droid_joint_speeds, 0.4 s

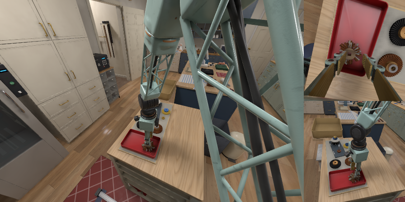R joints -45 31 127 0 22 -54, 444 417 80, 0 0 -100, 99 17 0, 56. Torso joints 154. Camera 61 243 719, 75 30 -59, 37 -93 0

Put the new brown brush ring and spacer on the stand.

[0.22, 0.10, -0.31, 0.02, 0.21, -0.09, 0.68, 0.000]
